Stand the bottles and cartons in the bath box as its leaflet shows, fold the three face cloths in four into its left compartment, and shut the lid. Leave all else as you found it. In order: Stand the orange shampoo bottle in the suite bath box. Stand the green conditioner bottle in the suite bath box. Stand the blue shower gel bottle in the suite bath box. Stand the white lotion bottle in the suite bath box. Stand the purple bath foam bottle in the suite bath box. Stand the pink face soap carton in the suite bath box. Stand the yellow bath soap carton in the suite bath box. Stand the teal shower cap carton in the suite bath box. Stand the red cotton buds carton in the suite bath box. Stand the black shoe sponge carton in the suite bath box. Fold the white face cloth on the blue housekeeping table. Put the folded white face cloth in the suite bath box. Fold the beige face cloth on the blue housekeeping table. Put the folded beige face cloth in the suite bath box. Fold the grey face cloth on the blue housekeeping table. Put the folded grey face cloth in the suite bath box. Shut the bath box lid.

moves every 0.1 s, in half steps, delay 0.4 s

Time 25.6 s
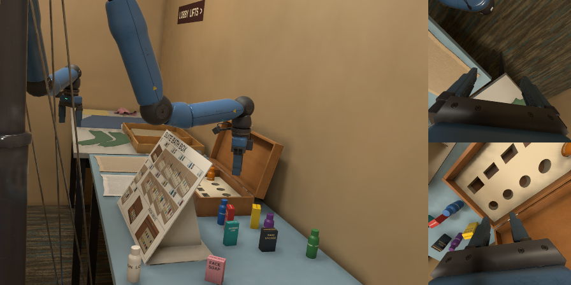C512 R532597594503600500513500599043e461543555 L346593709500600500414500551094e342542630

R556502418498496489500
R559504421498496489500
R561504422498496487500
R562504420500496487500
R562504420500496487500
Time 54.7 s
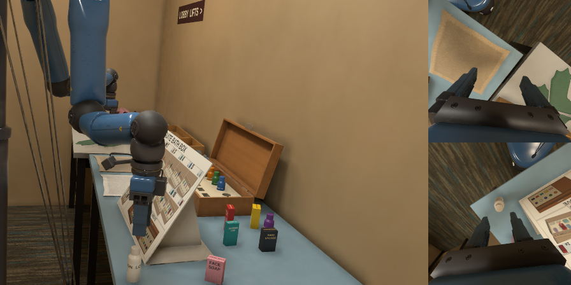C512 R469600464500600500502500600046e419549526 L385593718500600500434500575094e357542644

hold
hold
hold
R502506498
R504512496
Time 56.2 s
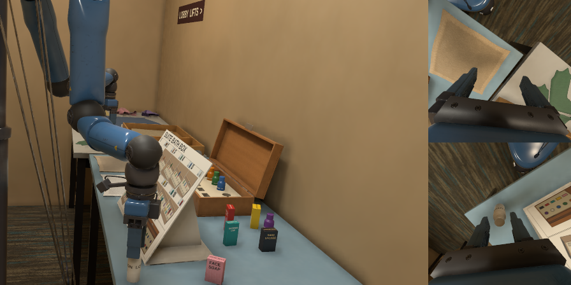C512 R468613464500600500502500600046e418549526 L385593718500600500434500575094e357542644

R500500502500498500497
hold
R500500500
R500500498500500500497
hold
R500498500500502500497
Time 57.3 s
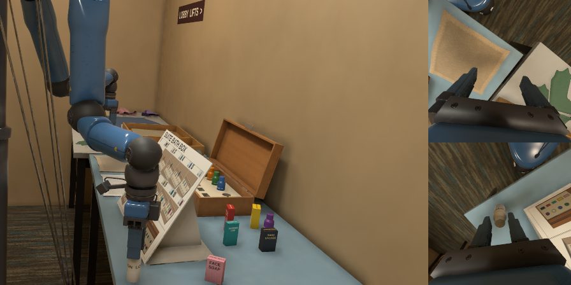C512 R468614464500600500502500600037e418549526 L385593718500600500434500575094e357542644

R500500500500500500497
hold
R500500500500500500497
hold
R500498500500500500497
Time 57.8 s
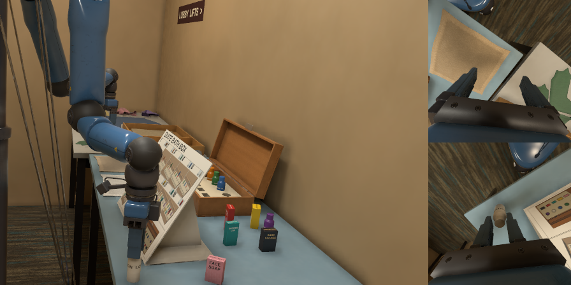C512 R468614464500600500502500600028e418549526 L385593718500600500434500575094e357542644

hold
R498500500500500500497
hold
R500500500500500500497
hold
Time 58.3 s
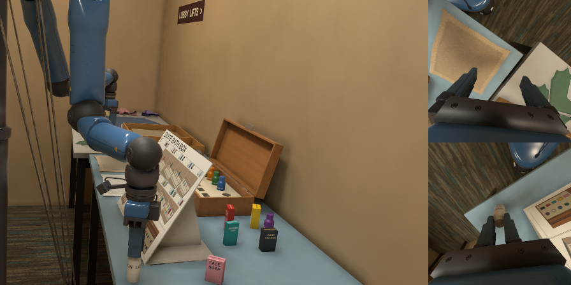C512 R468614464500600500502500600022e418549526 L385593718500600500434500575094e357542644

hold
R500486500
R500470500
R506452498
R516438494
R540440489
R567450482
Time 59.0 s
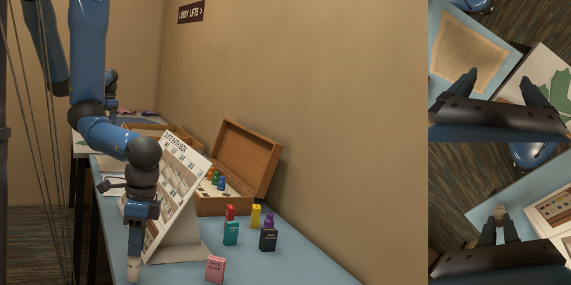C512 R468612464500600500502500600020e418549526 L385593718500600500434500575094e357542644

R585458478
R595462479
R596470487
R598476497
R600482511
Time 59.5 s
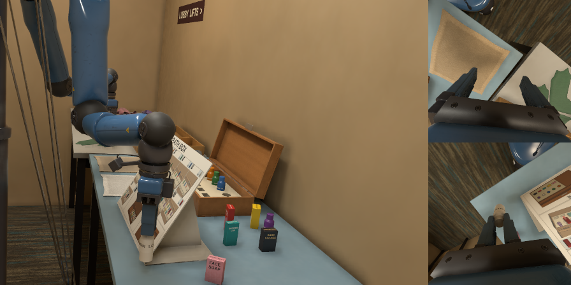C512 R476598462500600500502500600020e424549521 L385593718500600500434500575094e357542644

R601488521
R599492525
R599494527
R595494535
R589492544
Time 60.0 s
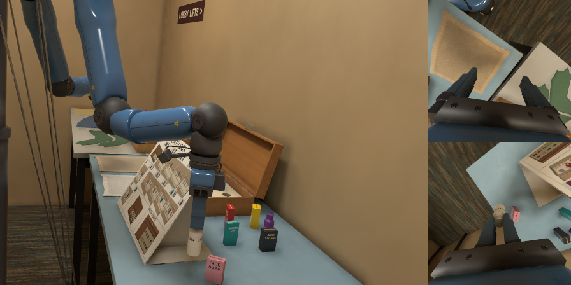C512 R504590460499600500502500600020e442543509 L385593718500600500434500575094e357542644

R574492562
R562494578
R554494585
R546494591
R527496595
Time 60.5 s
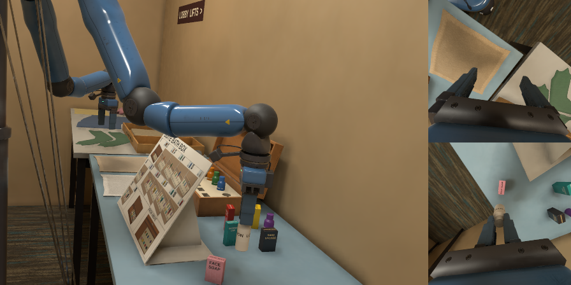C512 R531589469499600500502500600020e460534506 L385593718500600500434500575094e357542644

R507498596
R491498600502502498500
R483498604
R479498603500502500500
R481498602
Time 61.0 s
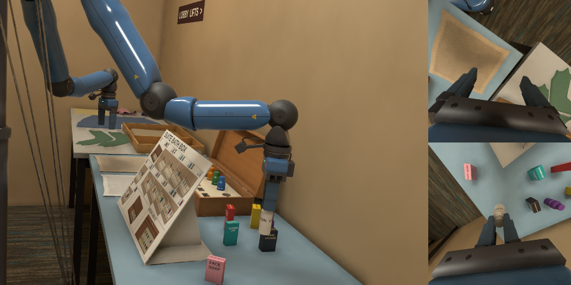C512 R544588490499600499502501600020e467532515 L385593718500600500434500575094e357542644

R481500604502502500500
R481500604502504500500
R481500602
R481500602
R479500603500502500500
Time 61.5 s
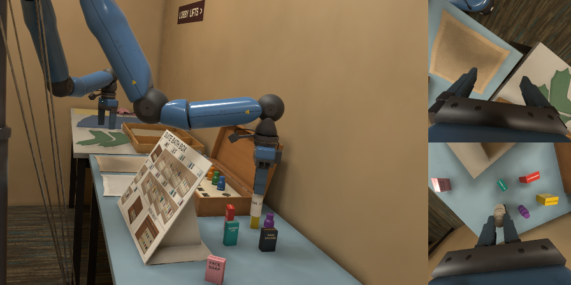C512 R540587521500600499503501600020e461537526 L385593718500600500434500575094e357542644

R481500604
R483504600502504500500
R485508598
R485512596502504502500
R487512596
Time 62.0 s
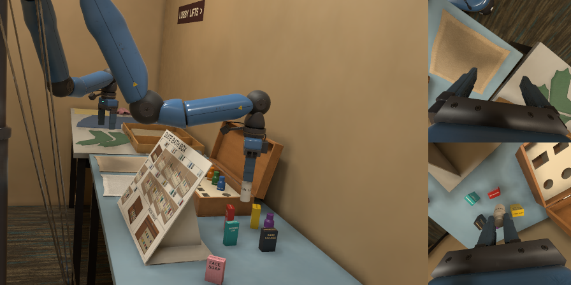C512 R535587550500600499506501600020e457539537 L385593718500600500434500575094e357542644

R486512592500502500500
R484512586
R484510580
R482510576502502500500
R484512568
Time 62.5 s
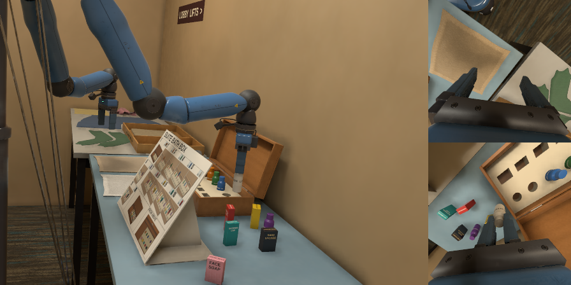C512 R531590578499600500509500600020e457537547 L385593718500600500434500575094e357542644

R486516558
R491526540
R493534522
R498528510
R500520502
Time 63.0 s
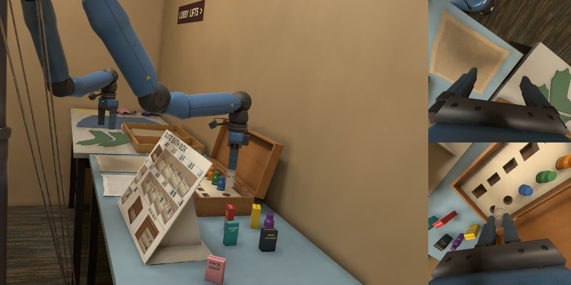C512 R526594599500600500510500599020e459534557 L385593718500600500434500575094e357542644

R500510498
hold
R500500498
hold
hold
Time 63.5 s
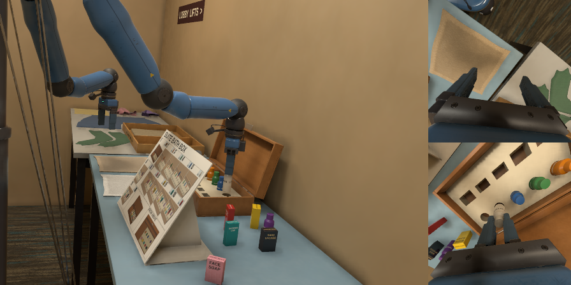C512 R525601606500600500510500599020e460531560 L385593718500600500434500575094e357542644

R500502500
R500506500
R502512500
R502516498
R502520498
R500524500
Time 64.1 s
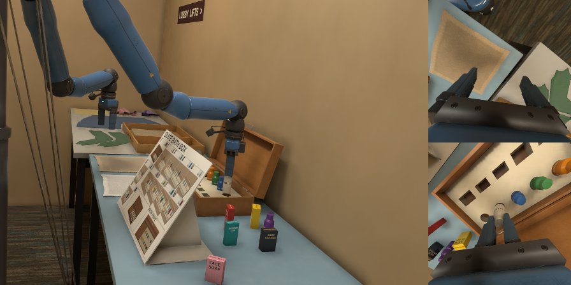C512 R525602606500600500510500599020e460532560 L385593718500600500434500575094e357542644

R500524500
R500522500
R500518500
R500512500
R500506500
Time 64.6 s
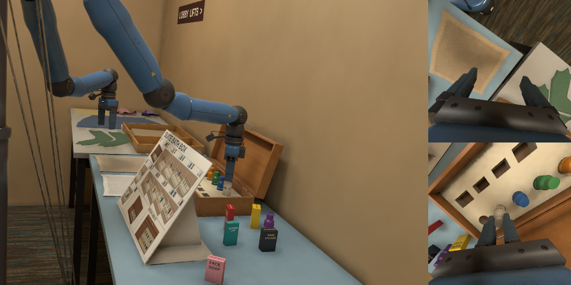C512 R525607605500600500510500599020e461530561 L385593718500600500434500575094e357542644

hold
hold
hold
R498500500500500500518
hold
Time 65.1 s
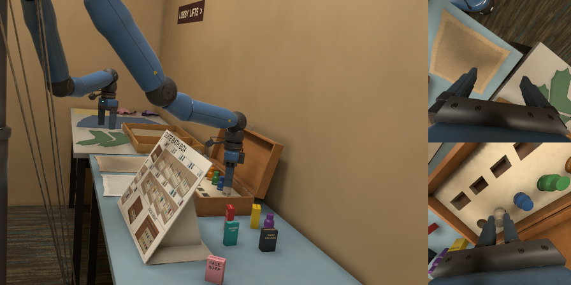C512 R525612605500600500510500599020e463529562 L385593718500600500434500575094e357542644

hold
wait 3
R500492498
R500480498
R500466496
R502454492
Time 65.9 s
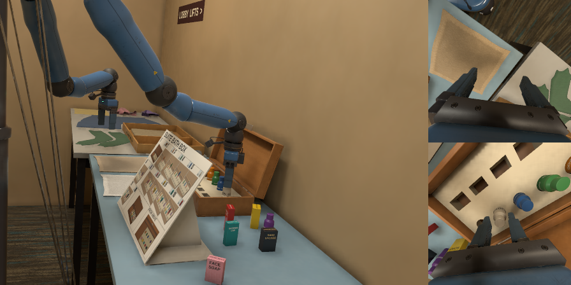C512 R525612606500600500510500599038e463529562 L385593718500600500434500575094e357542644

R511456476500500498500
R521468455
R530484431498498498500
R538492415
R541496407500500498500
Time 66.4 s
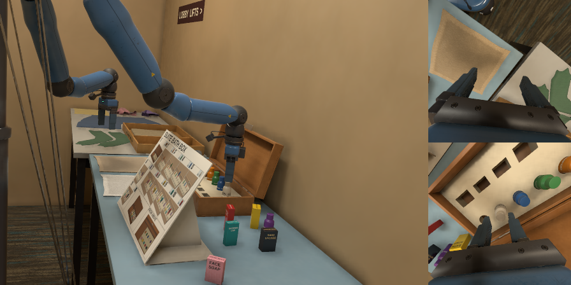C512 R525606605500600500510500599038e461531560 L385593718500600500434500575094e357542644

R543496405500500496500
R543496405498500496503
R541496405498500496500
R543496405498500496500
R543496405498500496500
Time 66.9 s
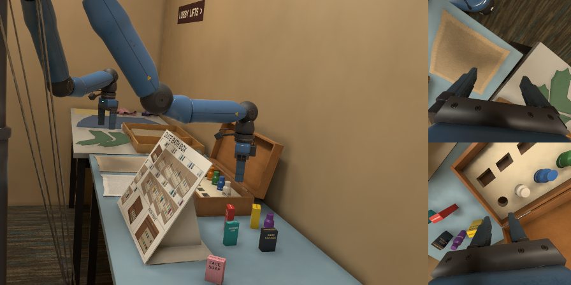C512 R533600588502600500510500600038e461534551 L385593718500600500434500575094e357542644

R540500411500500496500
R536508421
R530516433498500498500
R525526447
R519530459
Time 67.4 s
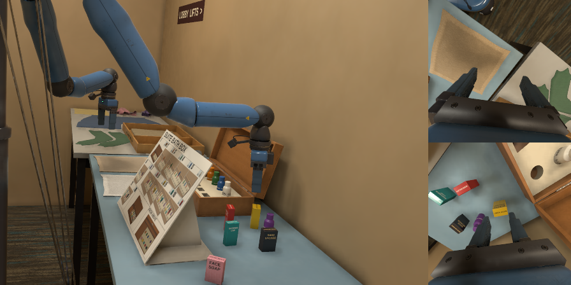C512 R545599562505600499510500600041e465534541 L385593718500600500434500575094e357542644

R515522472
R508512484
R504504492
hold
R498500500
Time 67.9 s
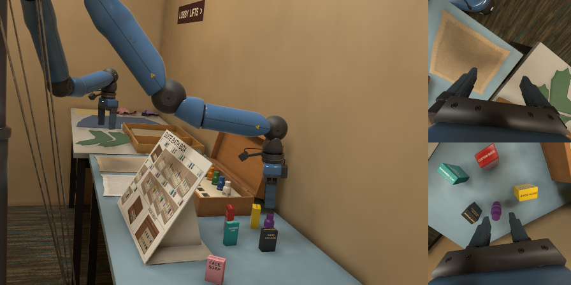C512 R554605542507600499509500600041e472529535 L385593718500600500434500575094e357542644

hold
R498504502
R500510500
R500518500
R500526500502502500500
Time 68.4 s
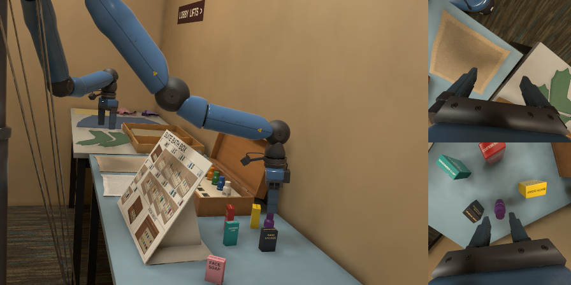C512 R555606539507600499509500600041e474528534 L385593718500600500434500575094e357542644

R498526500
R498520500
R498512500
R500504500
R500500500
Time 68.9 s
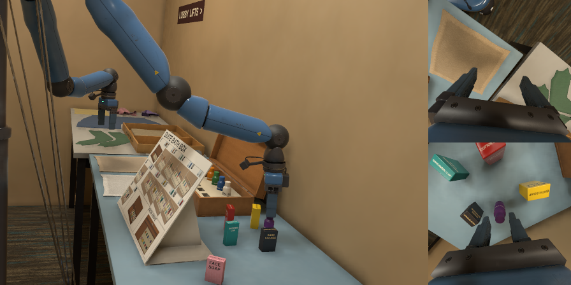C512 R555611540507600499510500599041e475527534 L385593718500600500434500575094e357542644

hold
hold
R500500500500500500497
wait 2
R500498500500500500497
hold
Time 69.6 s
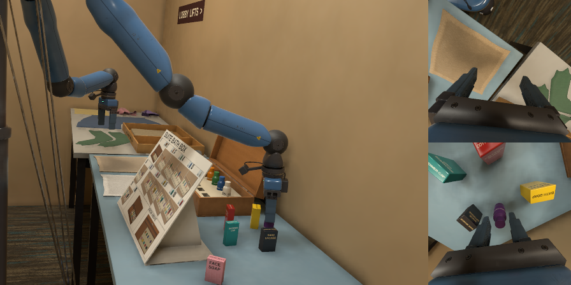C512 R555614540507600500510500599041e477526534 L385593718500600500434500575094e357542644

R500500500500500500497
hold
R500498500500500500497
hold
R498500498500500500497
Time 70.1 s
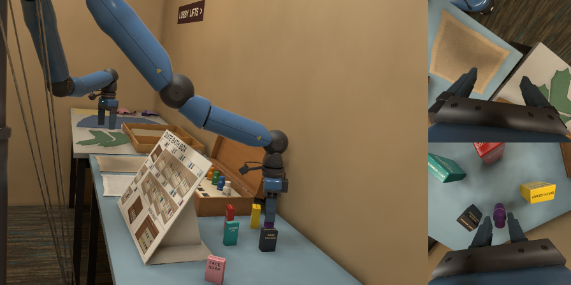C512 R555614540507600500510500599035e477526534 L385593718500600500434500575094e357542644

hold
R500500500500500500497
hold
R500498500500500500497
hold
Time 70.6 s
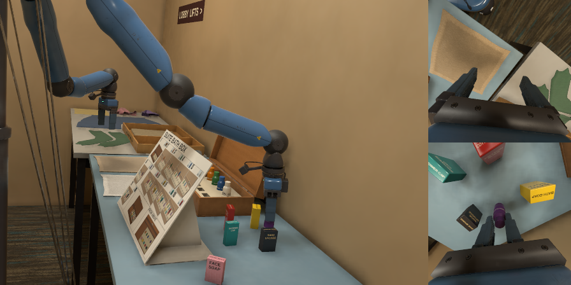C512 R555614540507600500510500599026e477526534 L385593718500600500434500575094e357542644

R500500500500500500497
hold
hold
hold
hold
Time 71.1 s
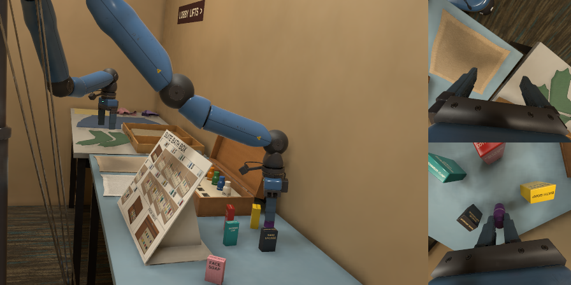C512 R555614540507600500510500599020e477526534 L385593718500600500434500575094e357542644

R500486500
R500470500
R498452500
R498438500
R496432502
R494436510
R483450528
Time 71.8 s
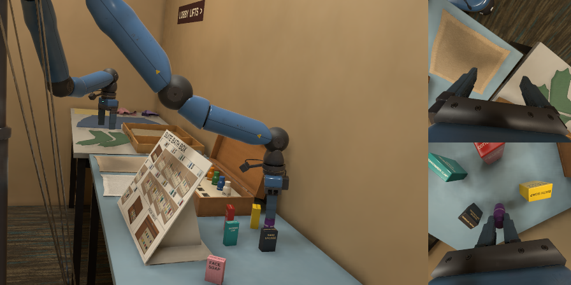C512 R555611540507600500510500599020e475527534 L385593718500600500434500575094e357542644

R475466547
R464480565
R458488575
R456494579
R458494581
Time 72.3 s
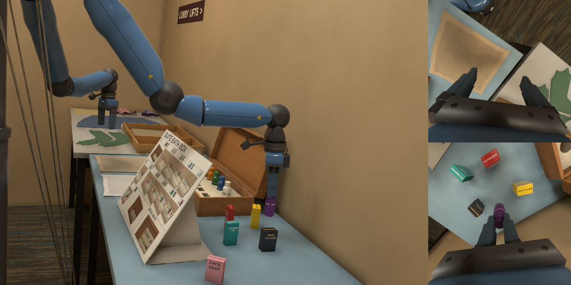C512 R554595541507600500510500599020e470531535 L385593718500600500434500575094e357542644

R460498575
R466502569
R470506567
R474504565
R474506563
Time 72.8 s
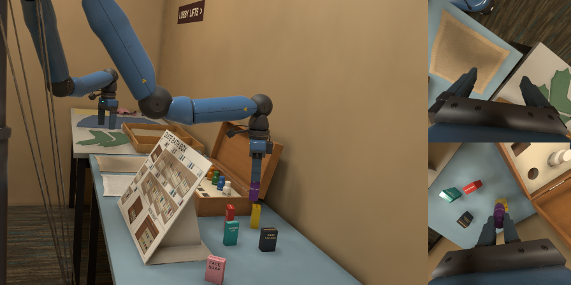C512 R543591561507600499510500599020e461536542 L385593718500600500434500575094e357542644

R476508561
R479514551
R483522540
R489532524
R496536512
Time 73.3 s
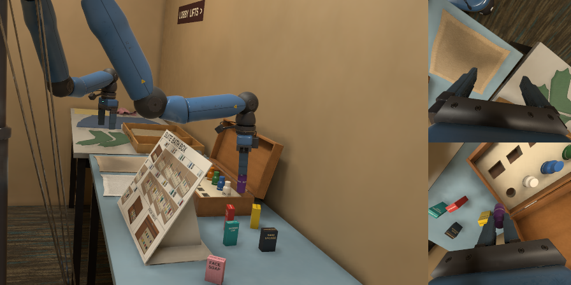C512 R534592582507600499510500599020e457537548 L385593718500600500434500575094e357542644

R498530504
R500520502
R500510500
hold
hold
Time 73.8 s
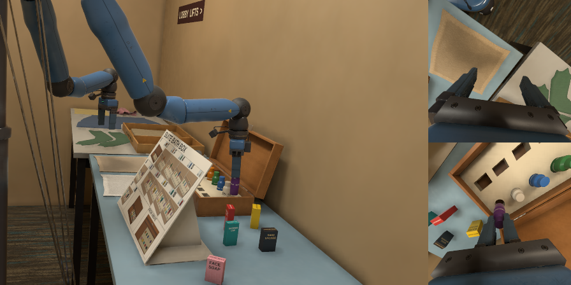C512 R530599591507600499510500599020e457536552 L385593718500600500434500575094e357542644

hold
hold
R498502500
R498506500
R498512498
R498518498
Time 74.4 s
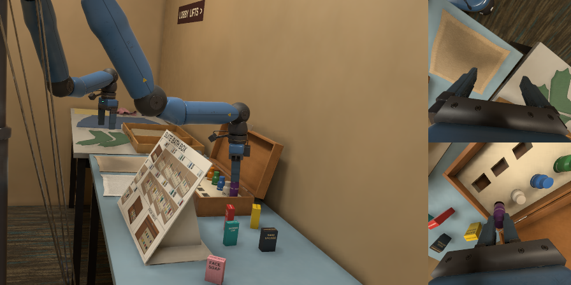C512 R530602592507600499510500599020e457536553 L385593718500600500434500575094e357542644

R500522500
R500522500
R500522500
R500522500
R500516500
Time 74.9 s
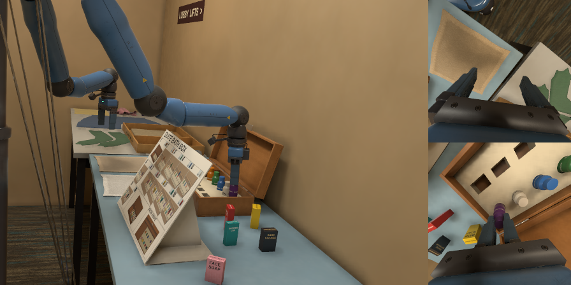C512 R530605591507600499510500599020e457536552 L385593718500600500434500575094e357542644

R500510500
R500506500
hold
hold
hold
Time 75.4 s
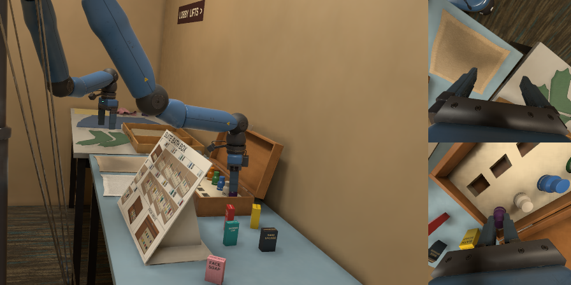C512 R530611591507600499510500599020e458535553 L385593718500600500434500575094e357542644

R500498500500500500518
hold
hold
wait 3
R498494498
R498482498
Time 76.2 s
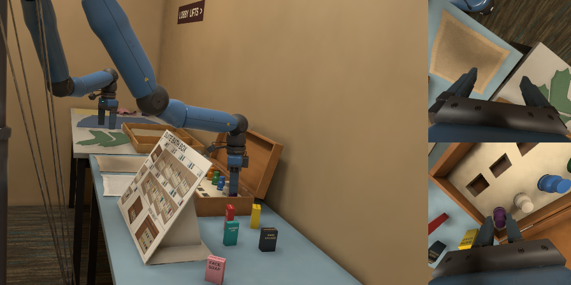C512 R530612592507600499510500599035e458535553 L385593718500600500434500575094e357542644

R500466496
R502452492
R505454472500500502500
R510466444500502506500
R516478420500504508500
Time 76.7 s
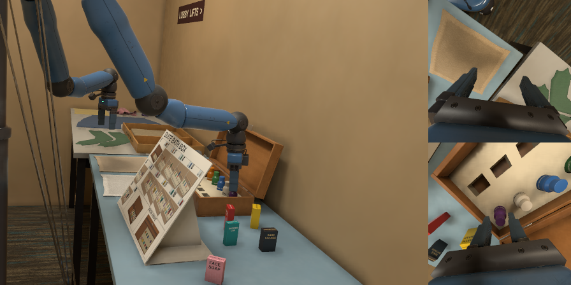C512 R530609591507600499510500599038e457536553 L385593718500600500434500575094e357542644

R521484405502504508500
R521490399502502508500
R519490398500502508500
R519490400500504508500
R519492400500504508500
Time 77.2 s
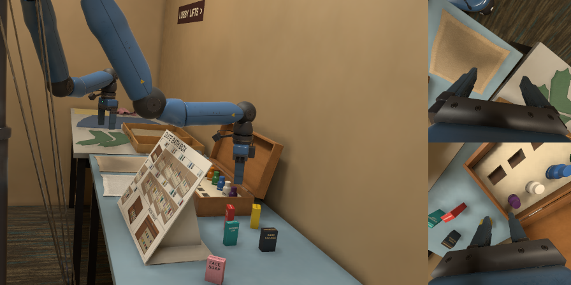C512 R532599577503600500512500599038e457537548 L385593718500600500434500575094e357542644

R517496398500504506500
R515498396500504506500
R513502394500506506500
R511504396500506506500
R511502398500504504500
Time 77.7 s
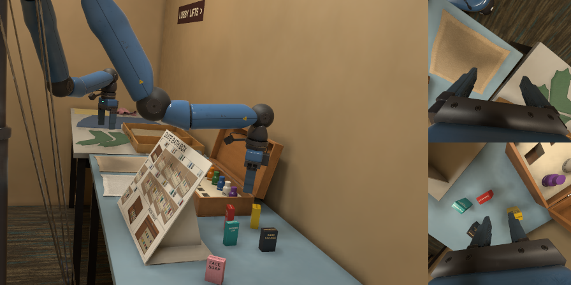C512 R538597549495600501515500599038e461537537 L385593718500600500434500575094e357542644

R511502398500504504500
R511502398500506504500
R511504396500506506500
R509506396500506506500
R505506398500506504500
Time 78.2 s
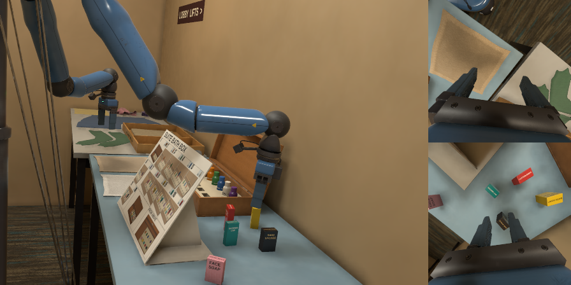C512 R541598520490599503520499598038e467533526 L385593718500600500434500575094e357542644

R491510406500504504500
R474514413500504504500
R460520419500506504500
R452522423500506504500
R446524439
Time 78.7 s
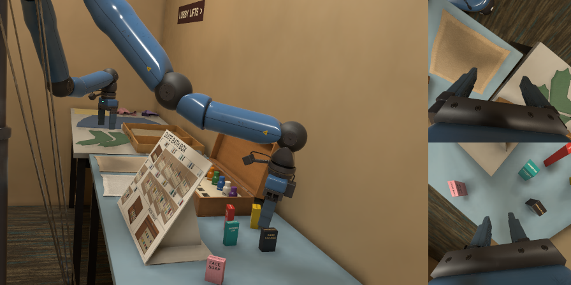C512 R543600492485599504525500597038e477524513 L385593718500600500434500575094e357542644

R439526462500502500500
R434526482
R432526496
R438522502500500502500
R454516501
